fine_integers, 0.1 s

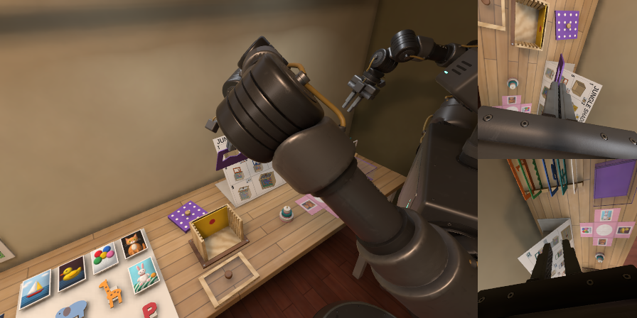R 395 -480 320, 42 16 -90, -87 35 -34, 18. L 587 100 367, 35 -15 -92, 85 -36 38, 1. Base. Camera 202 577 721, 50 -67 -55, -82 -57 -5
39519,-47996,31952,-15624,21913,-1587,1843,58696,9960,36683,23304,15448,3012,117,0,0,0

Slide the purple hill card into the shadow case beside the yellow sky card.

39268,-52434,28036,-15688,22460,-873,1843,61066,14035,34448,23892,15963,2541,17,0,1,0
